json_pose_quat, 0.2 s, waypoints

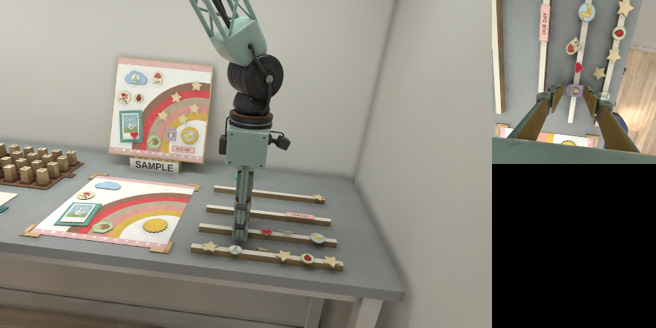R 463 -669 36, 0 0 -100, -100 2 0, 58. Camera -198 -687 464, 92 3 -39, 6 -99 8
{"arm": {"position": [0.463, -0.669, 0.036], "rotation": [0.000, -0.701, 0.713, -0.002], "gripper": 0.058}}

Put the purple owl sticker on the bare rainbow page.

{"arm": {"gripper": 0.039}}
